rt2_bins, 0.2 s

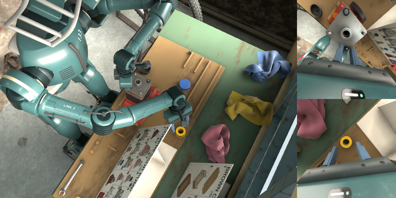R 571 46 88, 22 -14 -97, -52 -86 0, 58. L 320 50 227, 0 0 -100, 50 -86 0, 21. Base. Camera 750 -527 1696, -20 35 -91, 87 48 -1

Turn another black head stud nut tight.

0 128 128 128 128 128 128 121 128 128 128 128 128 132 255 128 128 128
